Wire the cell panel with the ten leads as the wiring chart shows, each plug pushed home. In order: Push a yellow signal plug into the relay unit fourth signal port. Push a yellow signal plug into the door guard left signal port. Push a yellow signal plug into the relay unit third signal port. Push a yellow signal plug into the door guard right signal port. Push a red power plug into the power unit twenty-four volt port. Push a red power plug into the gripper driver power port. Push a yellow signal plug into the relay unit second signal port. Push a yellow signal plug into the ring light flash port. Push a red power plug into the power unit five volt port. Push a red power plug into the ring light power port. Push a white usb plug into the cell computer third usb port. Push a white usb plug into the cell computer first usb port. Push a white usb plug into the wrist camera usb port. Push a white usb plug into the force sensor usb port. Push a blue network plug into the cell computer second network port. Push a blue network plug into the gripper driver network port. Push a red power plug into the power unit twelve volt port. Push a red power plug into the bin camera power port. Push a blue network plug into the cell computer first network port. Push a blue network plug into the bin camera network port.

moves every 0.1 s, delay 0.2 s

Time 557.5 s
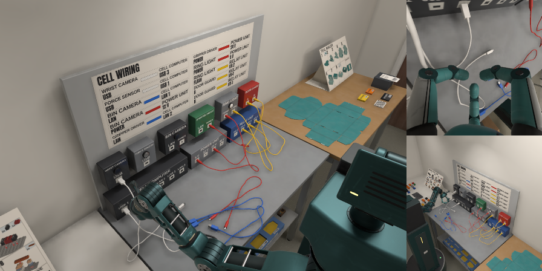C538 R460722416526585547596473495023t500480636i517510636m483510636e508708362

hold
hold
hold
R501501501499496498500
R502501502497491495500
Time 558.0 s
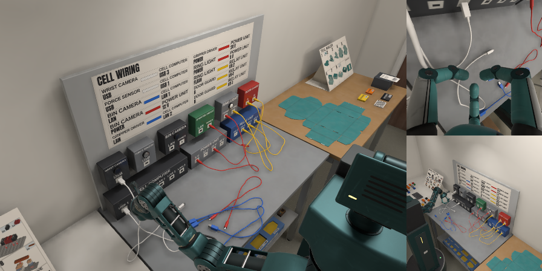C538 R460722416526585547596473495023t500480636i517510636m483510636e507709363

R503501504494484491500
R504502505493477488500
R505502506496471490500
R506502505500468494500
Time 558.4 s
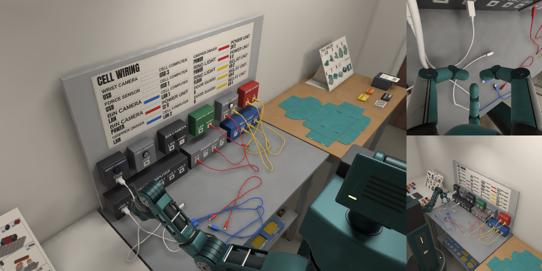C538 R460722417526585546594466510023t500480636i517510636m483510636e507707365

R508503504508468501500
R508504504515468506500
R507504504520469503500
R506503504522471497500
